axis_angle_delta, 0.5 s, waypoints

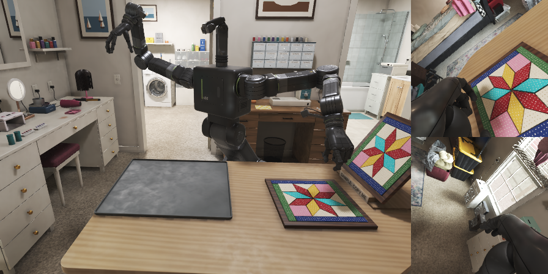R 341 -393 475, 0 0 -100, 100 0 0, 96, tips 15 -12 123, 21 106 124, 4 106 125, -13 107 122, -28 104 102. L 166 642 110, 1 -1 -100, -74 -67 -1, 35, tips 15 -12 111, 15 -81 112, 6 -43 74, -10 -40 64, -21 -39 59. Base. Camera 1059 851 514, -69 -63 -35, -67 74 1

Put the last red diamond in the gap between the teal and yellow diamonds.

right position: 0.0 0.0 0.0; rotation: 0.48 0.88 -0.04 0.2
left position: -3.6 -1.2 8.3; rotation: 0.54 0.84 -0.03 0.5; gripper: 3.5; thumb: 0.0 0.0 -0.1; index: 0.0 0.0 0.0; middle: 0.0 0.0 0.0; ring: 0.0 0.0 0.1; little: 0.0 0.0 0.0
base: 0.0 0.0 0.0
